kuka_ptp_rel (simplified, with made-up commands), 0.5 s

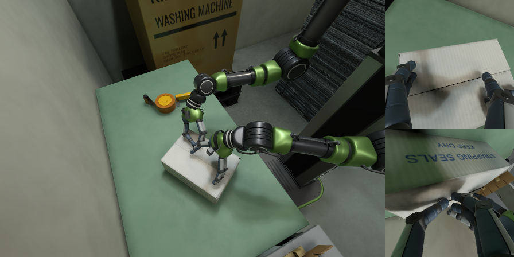R joints 8 7 87 26 -56 -136, 596 -145 922, 19 78 -60, -78 49 39, 3, tips 0 -10 145, 12 10 147, -12 10 147. L joints -30 8 89 13 -43 120, 601 -40 933, 57 11 -81, 29 -96 8, 126, tips 0 72 145, 12 -71 147, -12 -71 146. Torso joints 729. Base. Camera 700 182 1553, -16 -53 -84, -93 36 -5

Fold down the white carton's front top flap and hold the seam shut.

R: PTP_REL {A1 -0.06, A2 -0.10, A3 0.46, A4 -0.15, A5 -0.29, A6 0.25}
R: GRIP(10.9)
R: SET_thumb({thumb_x 0.0, thumb_y -1.0, thumb_z 0.0})
L: PTP_REL {A1 4.40, A2 -3.68, A3 2.06, A4 18.08, A5 -8.47, A6 -30.45}
L: GRIP(124.3)
L: SET_middle({middle_x 0.0, middle_y 1.3, middle_z 0.5})
